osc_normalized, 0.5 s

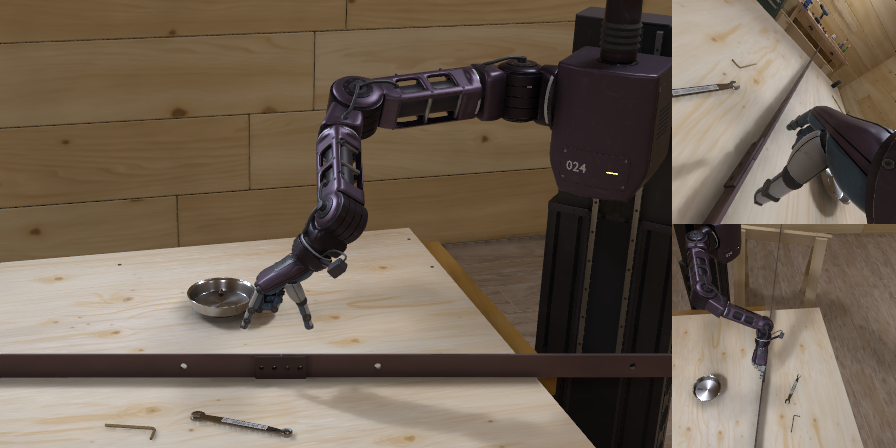R 584 -340 89, -3 -3 -100, 53 -85 0, 61, tips 13 -10 103, 13 89 104, 5 37 62, -8 33 56, -18 33 50. Camera 1873 494 886, -80 -46 -38, -50 87 2

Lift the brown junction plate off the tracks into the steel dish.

[0.087, 0.083, -0.108, 0.002, 0.006, -0.002, -0.51, 0.000, 0.000, 0.000, 0.000, 0.000, 0.000, 0.000, 0.000, 0.000, 0.000, 0.000, 0.000, 0.000, 0.000, 0.000]
